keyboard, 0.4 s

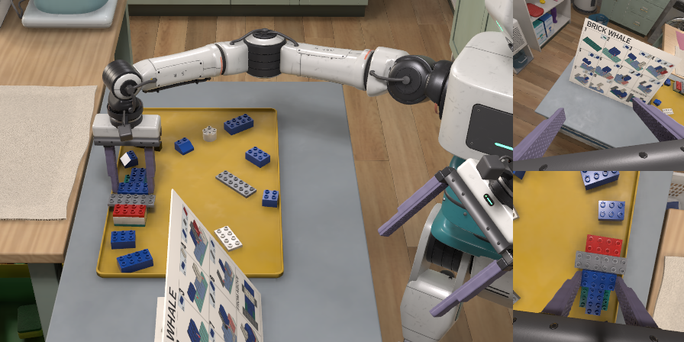R -248 1138 1373, 0 100 -1, -100 0 2, 63. L 229 861 859, -64 76 -7, -45 -30 84, 128. Base. Camera 1185, 0 62 78, 100 -1 0

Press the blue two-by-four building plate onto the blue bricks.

R> f12 s1 x10
